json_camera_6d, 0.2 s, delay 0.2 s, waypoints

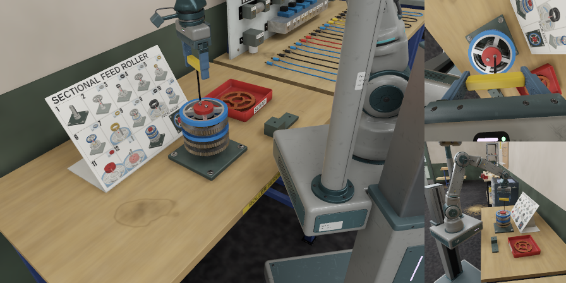R -42 -198 932, 8 80 59, -46 -49 74, 89. Base. Camera 682, -7 -80 -59
{"arm": {"position": [-0.042, -0.198, 0.932], "rotation": [-0.883, 0.330, -0.335, -0.464, -0.493, 0.736], "gripper": 0.089}, "base": [0.000, 0.000, 0.000]}

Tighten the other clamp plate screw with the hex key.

{"arm": {"position": [-0.041, -0.198, 0.932], "rotation": [-0.561, 0.526, -0.639, -0.824, -0.281, 0.492], "gripper": 0.079}, "base": [0.000, 0.000, 0.000]}
